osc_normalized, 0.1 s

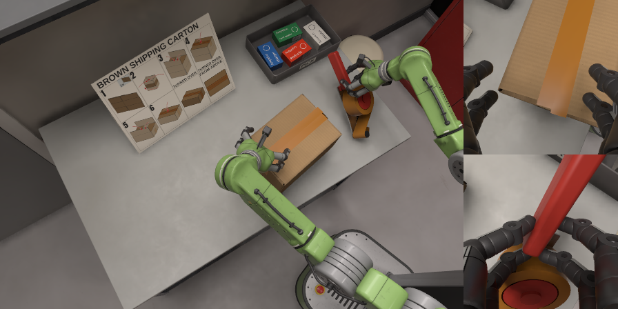R 592 -358 979, 50 7 -86, 26 -96 7, 18, tips 21 -11 143, 18 23 148, -18 4 141, -18 -18 146. L 641 44 1098, 9 -64 -76, -99 -14 0, 100, tips 18 58 147, 18 -58 147, -18 -58 147, -18 58 147. Base. Camera 489 394 2076, 20 -26 -94, -76 -65 2

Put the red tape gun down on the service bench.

[-0.003, 0.019, -0.081, -0.039, 0.155, -0.011, 0.96, 0.000, 0.000, 0.000, 0.000, 0.000, 0.000, 0.000, 0.000, 0.000, 0.000, 0.000, 0.000, 0.000, 0.002, 0.000, 0.000, 0.000, 0.000, -0.59, 0.000, 0.000, 0.000, 0.000, 0.000, 0.000, 0.000, 0.000, 0.000, 0.000, 0.000, 0.000, 0.000, 0.000, 0.000]
